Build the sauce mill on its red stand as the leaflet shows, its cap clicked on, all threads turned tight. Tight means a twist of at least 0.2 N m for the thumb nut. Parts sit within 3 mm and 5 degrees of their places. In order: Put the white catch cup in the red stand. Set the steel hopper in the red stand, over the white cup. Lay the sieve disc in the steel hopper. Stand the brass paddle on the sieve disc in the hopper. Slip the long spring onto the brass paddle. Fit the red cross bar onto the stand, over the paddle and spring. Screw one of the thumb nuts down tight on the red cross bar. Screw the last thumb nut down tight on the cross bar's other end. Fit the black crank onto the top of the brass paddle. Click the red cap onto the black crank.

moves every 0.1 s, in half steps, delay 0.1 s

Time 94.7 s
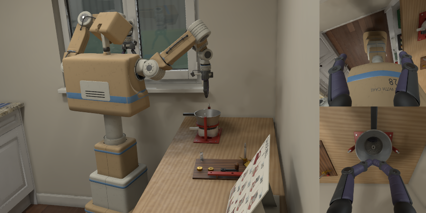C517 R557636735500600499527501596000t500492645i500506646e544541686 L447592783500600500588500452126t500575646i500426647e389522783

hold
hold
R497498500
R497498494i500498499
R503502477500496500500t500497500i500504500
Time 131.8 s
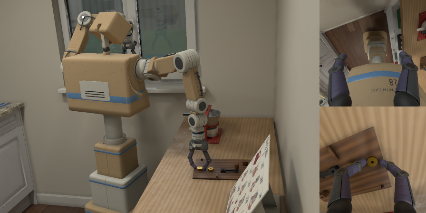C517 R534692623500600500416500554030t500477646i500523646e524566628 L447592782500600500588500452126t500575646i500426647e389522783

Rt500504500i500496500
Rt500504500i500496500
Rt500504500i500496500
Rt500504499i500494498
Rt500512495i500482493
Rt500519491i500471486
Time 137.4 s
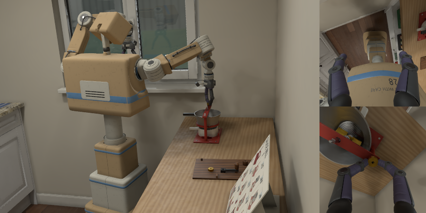C517 R564654758499600501484499599017t500483645i500517646e552562709 L447592782500600500588500452126t500575646i500426647e389522783

R494498500501598501500
R494496500501582501500
R494498500500558500500
R494498500501526499500
hold
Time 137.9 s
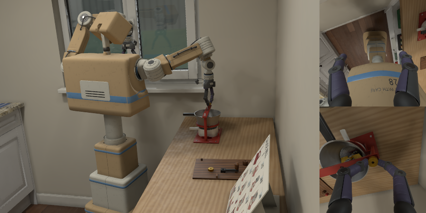C517 R564654758499600501558500581017t500483645i500517646e552563708 L447592782500600500588500452126t500575646i500426647e389522783

R496496501500500500500
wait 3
Rt500511496i500484494
Rt500499500i500499500
Rt500498500i500502500
R494498500t500497500i500504500
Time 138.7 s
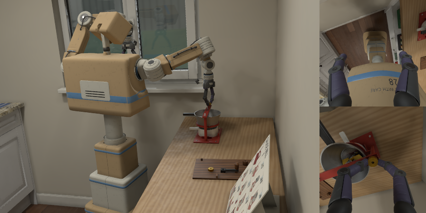C517 R564654758500600501561499579018t500483645i500518646e552563708 L447592782500600500588500452126t500575646i500426647e389522783

R496498499
Ri500502500
hold
Rt500498500
R501498507500494500500i500501500
R508498523499482499500
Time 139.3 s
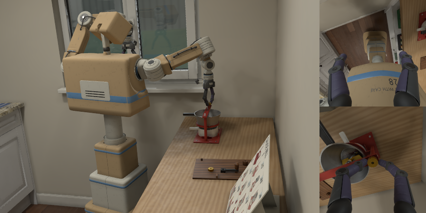C517 R563654758500600501561499579026t500479646i500521646e553563708 L447592782500600500588500452126t500575646i500426647e389522783

R497498537499474499500t500499500
R473498547500470497500
R456498521501468499500t500508499
R453498464501470499500t500509498
R479496433500470500500t500503500
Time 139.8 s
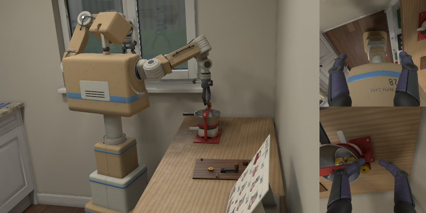C517 R560654765500600500542500591031t500475646i500522646e549562715 L447593783500600500588500452126t500575646i500426647e389522783

R520496441500470500500t500499500
R550496462500470500500i500501501
R565498472499472499500
R555500496497472500500i500491499
R531498545500472500500i500488498
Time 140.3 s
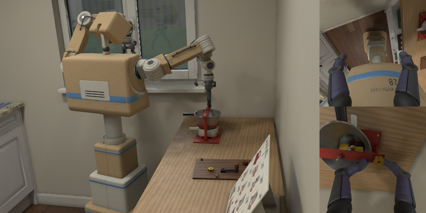C517 R566654753500600501516499599039t500476646i500532648e553561704 L447592783500600500588500452126t500575646i500426647e389522783

R493494566500470497500i500495499
R453494546500470497500i500499499
R432496517501470499500i500501500
R422496504501470501500
R441496486501472501500t500511498
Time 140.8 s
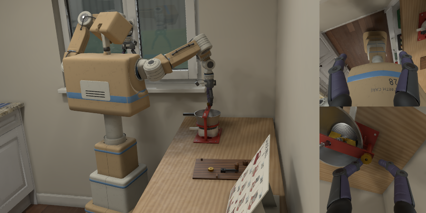C517 R564655762501600500489500599038t500467647i500522646e549560714 L447592783500600500588500452126t500575646i500426647e389522783

R482496448500472500500t500511498
R523498438500472500500t500503500
R551498469501472501500
R564496502500472500500t500498500
R568496517499470499500t500499500
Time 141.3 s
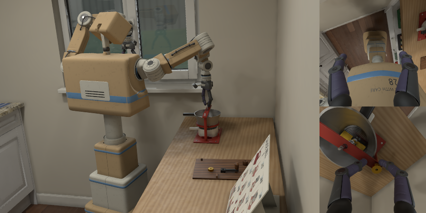C517 R560654754500600501465499594028t500478646i500522647e551558705 L447592783500600500588500452126t500575646i500426647e389522783

R542498531499472499500i500490498
R493498555499472499500i500489498
R452494548500472497500i500497499
R435494511500470497500
R436496476501470499500i500501500
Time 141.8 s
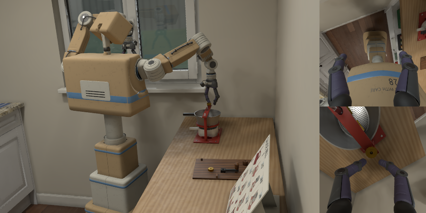C517 R567654763500600500439500579028t500477646i500522646e547558716 L447592783500600500588500452126t500575646i500426647e389522783

R435498457500470503500
R459498450500472503500t500510498
R514496449500472500500t500512498e517504455
R552498468499470501500t500504499
R557498509499472501500t500500501
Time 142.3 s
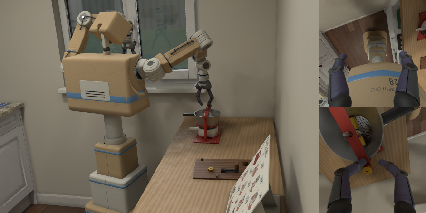C517 R558654754501600501420500560029t500477646i500522646e550555706 L446592782500600500588500452126t500575646i500426647e388522783

R547498541500472500500t500498500
R542496557501472499500i500498500
R513496552500472497500t500499500i500490499
R459496541500470497500i500490498
R431496510501470499500i500497499
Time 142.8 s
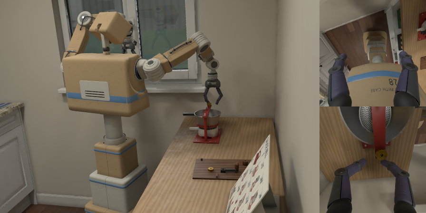C517 R570654762499600500407499536032t500476646i500525647e547557717 L447593783500600500588500452126t500575646i500426647e389522783

R442496470501472499500
R463496443500472500500i500501500
R473498431499470501500
R497500435499472501500t500510498
R543496469500472500500t500512497
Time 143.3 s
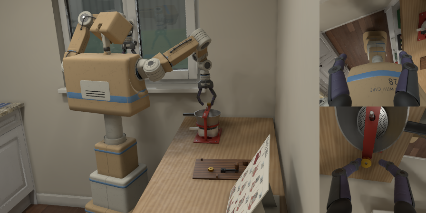C517 R559654756501600500400500509039t500467648i500522646e548552709 L447593783500600500588500452126t500575646i500426647e389522783

R561496507497470500500t500505499
R541498544497470500500t500501500
R512498564500472500500t500499501
R500494574503472497500e486526559
R498494561503478497500t500499500i500489498e494534542
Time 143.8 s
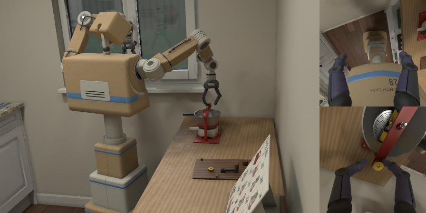C517 R567655757499600499401499485035t500478646i500530647e546554714 L447592783500600500588500452126t500575646i500426647e389522783

R497498525i500488498e500524520
R497496503500498500500i500497500e500510506
hold
R494496497
R475498494i500501500
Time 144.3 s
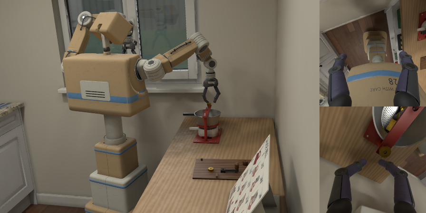C517 R568654766500600500404500473028t500477646i500522646e546558720 L447592782500600500588500452126t500575646i500426647e389522782

R441498483
R437496464
R468496448
R493496436500500500500
R502500428
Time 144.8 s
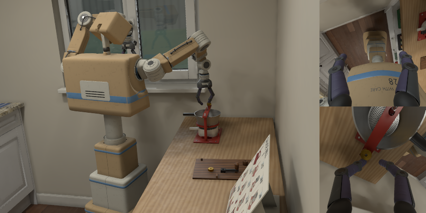C517 R558654761500600501404501472031t500475646i500523646e548555712 L447592783500600500588500452126t500575646i500426647e389522782

R519502434
R547496479t500515498
R554494523t500506499
R525498554t500501500
R500498565t500498500
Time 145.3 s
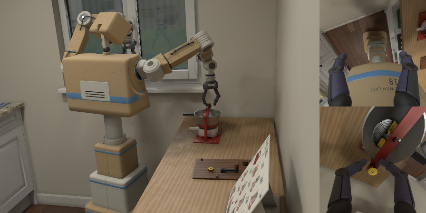C517 R567654753500600501404500473028t500478646i500523646e550556707 L447592782500600500588500452126t500575646i500426647e388522783

R493496566
R479496549i500490498
R446498511i500489498
R439496473i500497500
R466494446
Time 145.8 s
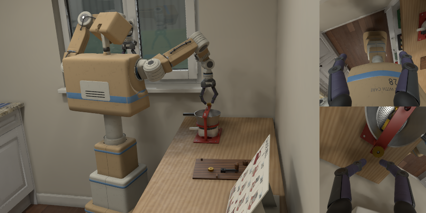C517 R562655765500600500404500473030t500476646i500523646e546557717 L447593783500600500588500452126t500575646i500426647e389522782

R493496436
R502498428i500501500
R519500436t500510498
R545496478t500515498
R554496523t500507499
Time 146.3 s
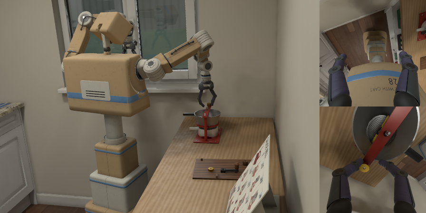C517 R559654753500600501404501472038t500468647i500523647e550555704 L447593783500600500588500452126t500575646i500426647e389522782

R527498552t500501500
R503498565t500498500
R494496568
R479496549i500490498e487512538
R443496508i500489498
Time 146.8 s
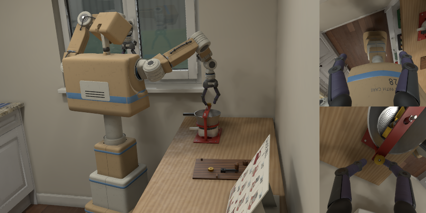C517 R567654761499600500404499472038t500477646i500532648e547557717 L447592783500600500588500452126t500575646i500426647e389522783

R438496471i500497499
R468494448
R493496436i500501500
R502500428t500501500i500501501
R520502435t500509499
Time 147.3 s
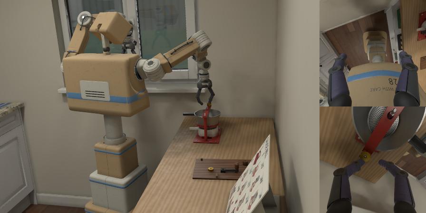C517 R558654760501600502404501472033t500473647i500522646e549555709 L447592782500600500588500452126t500575646i500426647e389522782

R547496476t500515498
R552494521t500507499
R527498552t500501500
R501498566t500498500
R494496568
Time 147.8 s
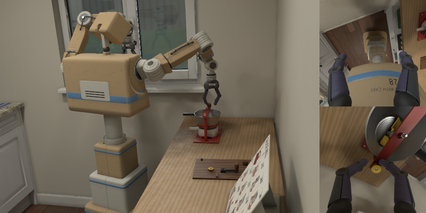C517 R567654756500600500404500473029t500479646i500524647e549557710 L447592782500600500588500452126t500575646i500426647e389522783

R479496549i500490498
R443498508i500489498
R438496471i500497499
R468494448e520496452
R496496436i500501500
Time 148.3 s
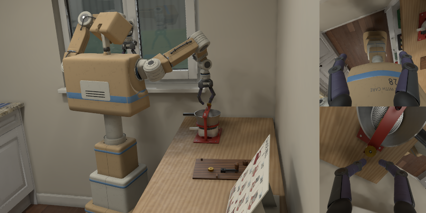C517 R560655764500600500404500473029t500476646i500522647e547556715 L447593783500600500588500452126t500575646i500426647e389522782

R503500429
R519502434t500509498
R545496478t500514497i500501500
R551494523t500506499
R527498552t500501500
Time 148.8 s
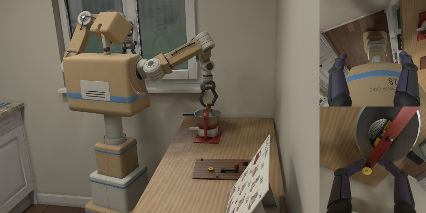C517 R564654751500600501404500473029t500476646i500522646e551556703 L447592782500600500588500452126t500575646i500426647e388522783

R501498564t500499501
R494496568
R497496557i500490499
R498498527t500499500i500489498
Ri500496500
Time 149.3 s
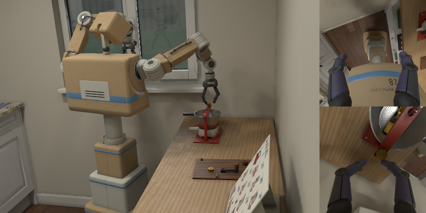C517 R567654765500600500404500473032t500477646i500526647e546559719 L447593783500600500588500452126t500575646i500426647e389522783

R497494497i500499500
Ri500501500
R476496493
R443496483i500501500
R441496466
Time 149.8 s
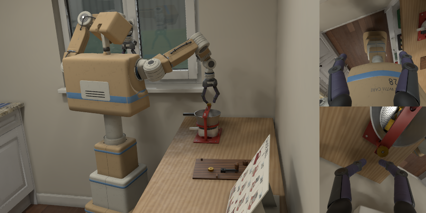C517 R565654766500600500404500473029t500476646i500522646e546558718 L447592782500600500588500452126t500575646i500426647e389522783

R469496449
R495498438
R503500429
R512502432t500508498
R526498475t500515497
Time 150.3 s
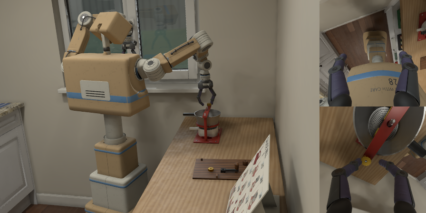C517 R560654755501600501404501472041t500465648i500523647e550556706 L447593783500600500588500452126t500575646i500426647e389522783

R528494520
R507496547t500501500
R494498542t500503501i500495500
R493498518t500500501
Rt500498500i500495500
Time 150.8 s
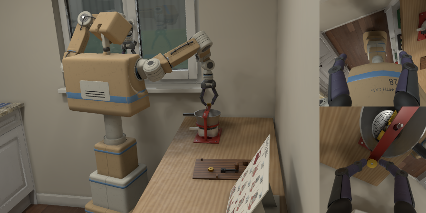C517 R563654757500600500404500473028t500478645i500523647e549556711 L447593783500600500588500452126t500575646i500426647e389522783

Ri500495500
Ri500495500
Ri500495500
Rt500508498i500489496
Rt500517495i500477489
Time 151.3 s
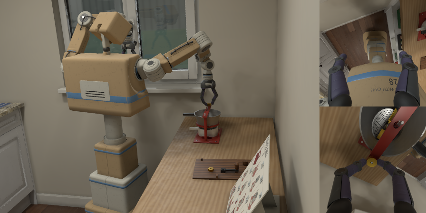C517 R563654758500600500404500473023t500477646i500516647e549556711 L447592782500600500588500452126t500575646i500426647e389522783

Rt500522491i500468482
hold
R497496500t500521491i500467482
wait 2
R497496500501528499500e506512500
R497496500500556500500
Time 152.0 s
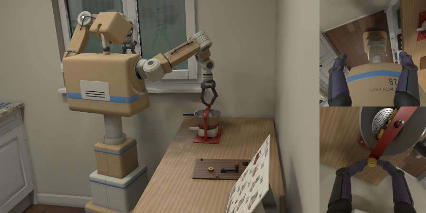C517 R563654758500600500403500474017t500481645i500515646e549556711 L447592782500600500588500452126t500575646i500426647e389522783

R497496500500568500500
R499496499500568500500
R499496499500568500500
R497496497500566500500
R497496497501552499500
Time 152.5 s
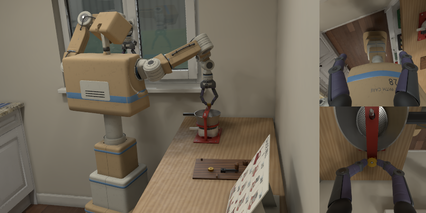C517 R563654758500600500406500534018t500480645i500515646e551559710 L447592783500600500588500452126t500575646i500426647e389522783

R497496497500534500500
R496496499500496500500
hold
hold
hold
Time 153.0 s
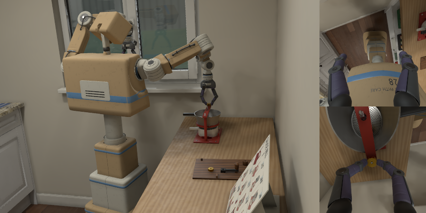C517 R563654758500600500410500544018t500480645i500515646e551560709 L447592782500600500588500452126t500575646i500426647e389522783

hold
Rt500517493i500473487
Rt500507498i500489496
Rt500499500i500501500
Rt500497500i500503500
Rt500496500i500505500
Rt500494500i500509500
hold
Rt500500501i500505500
R499494499i500501500
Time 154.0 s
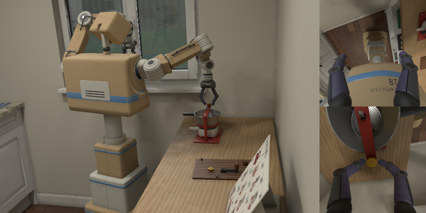C517 R563654758500600500410500545034t500473646i500523647e551560709 L447592783500600500588500452126t500575646i500426647e389522783

R497480497t500502500
R496462493t500499500i500502500
R492452469500498500500i500502500
R489454438500494500500
R486474404500492500500
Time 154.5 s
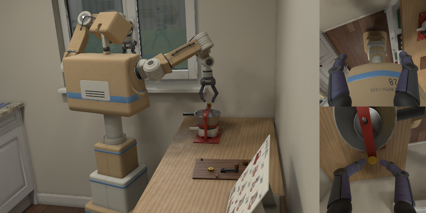C517 R563648756500600500410500544035t500474646i500526647e551556705 L447592783500600500588500452126t500575646i500426647e389522783

R485492380499490499500e513502391
R482502368497490500500e505508383
R482502368497488500500e493508383
R482504385499490501500e486512395
R482504400499492501500e485522408
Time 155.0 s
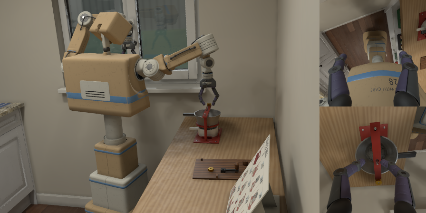C517 R559646726501600501407501536037t500473646i500527647e552557675 L447592782500600500588500452126t500575646i500426647e389522783

R486504407497492500500e478518418
R488512408497492500500e466492429
R486522407497492500500e455470438
R485528400497492500500
R482540388497492500500
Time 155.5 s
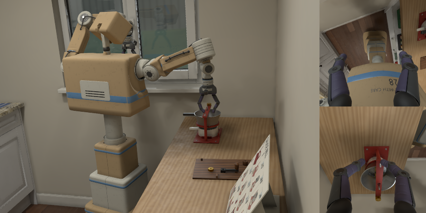C517 R556649704500600501404500529037t500473646i500527647e544557653 L447592782500600500588500452126t500575646i500426647e389522783

R484546381499492499500
R484550378500490500500
R481550378499490501500
R482550380497490500500
R481552378497490500500
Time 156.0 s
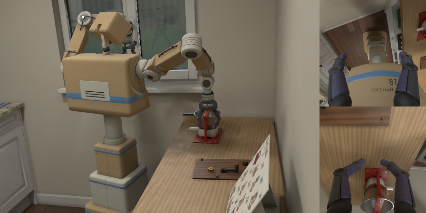C517 R552662671500600501402500520037t500473646i500527647e530552639 L447592782500600500588500452126t500575646i500426647e389522783

R481552375499490499500
R479550377500490500500
R481550378499490499500
R481548384497490500500
R482542397497492500500
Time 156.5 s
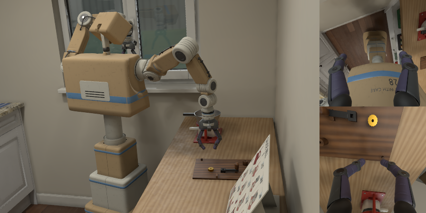C517 R548675643500600501401500512037t500473646i500527647e524556632 L447592782500600500588500452126t500575646i500426647e389522783

R486534415499494499500e493536479
R489528438499494499500e490536479
R492520460e494528486
R494508483
hold
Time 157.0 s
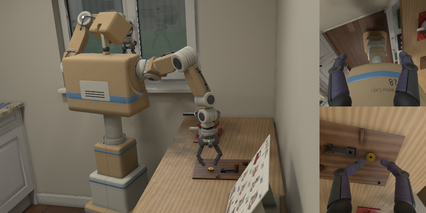C517 R545686619500600500400500505037t500473646i500527647e522564627 L447592782500600500588500452126t500575646i500426647e389522783

hold
R499496501500500500500
hold
hold
R503506500
R507516501
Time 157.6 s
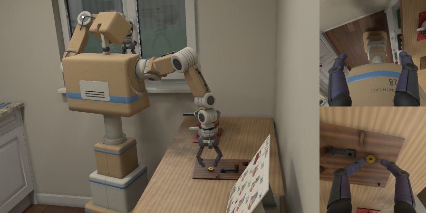C517 R545686619500600500400500505037t500473646i500527647e522564627 L447592782500600500588500452126t500575646i500426647e389522783

R506522503
R501522501
R499512501
hold
hold
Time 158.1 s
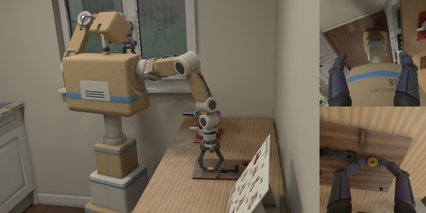C517 R546692619500600500400500505037t500473646i500527647e524569627 L447592782500600500588500452126t500575646i500426647e389522783

Rt500506500i500494500
hold
Rt500506500i500494500
Rt500506500i500494500
R497498500t500506500i500494500
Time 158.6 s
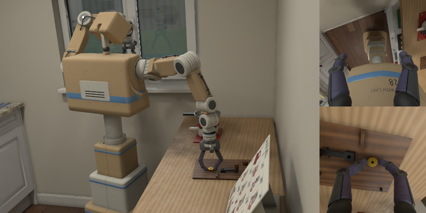C517 R546692619500600500400500505025t500480646i500521647e524569627 L447592782500600500588500452126t500575646i500426647e389522783

Rt500506500i500494500
Rt500505498i500493497
Rt500513494i500480491
Rt500521489i500469484
Rt500523489i500468483
R497494500i500467483
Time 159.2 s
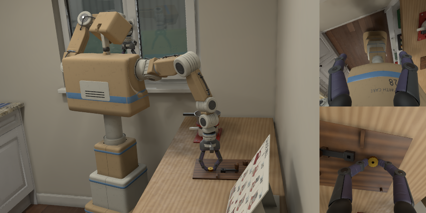C517 R546692619500600500400500505018t500483646i500518646e524569627 L447592782500600500588500452126t500575646i500426647e389522783

R499478501
R500460508
R500452534500496500500
R504450564500494500500
R508448591501492501500
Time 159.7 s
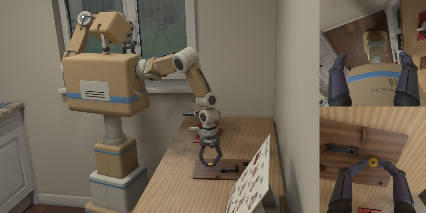C517 R546687621500600500400500505017t500484646i500518646e523563628 L447592782500600500588500452126t500575646i500426647e389522783

R511448608501490501500e508468520
R508448613500488500500
R507446617500488500500
R505446616501490501500
R507448617501490501500
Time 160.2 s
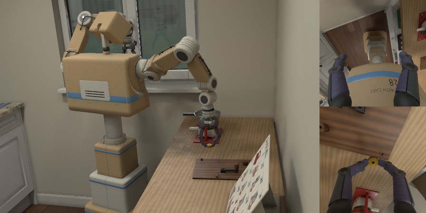C517 R549672650500600499400500494017t500484646i500518646e525554634 L447592782500600500588500452126t500575646i500426647e389522783

R504448617503488500500
R502446619501488499500
R501448617500488500500
R500448616501488501500
R498450615503490500500
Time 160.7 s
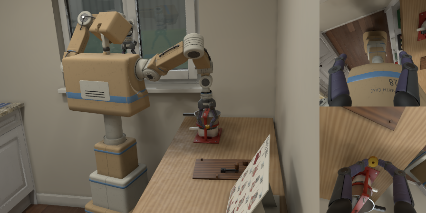C517 R551660678500600499401500485017t500484646i500518646e535553643 L447592782500600500588500452126t500575646i500426647e389522783

R497450613503490500500
R495458603501492499500e555536564
R495470589501492499500e539504574
R494482576501492501500e521472575
R494488559e508464562
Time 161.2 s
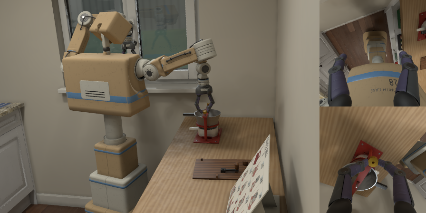C517 R551649708500600499403500476017t500484646i500518646e548559659 L447592782500600500588500452126t500575646i500426647e389522783

R496492535503496500500
R497494514
hold
hold
R503502489
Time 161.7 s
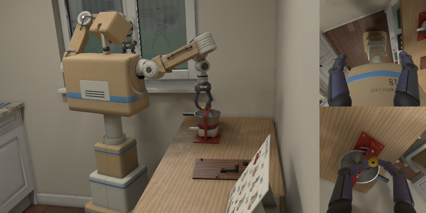C517 R550648716500600500404499473017t500484646i500518646e549554668 L447592782500600500588500452126t500575646i500426647e389522783

R506508480
R504516482
R501520487500500500500
R497520494
R499516499500506500500
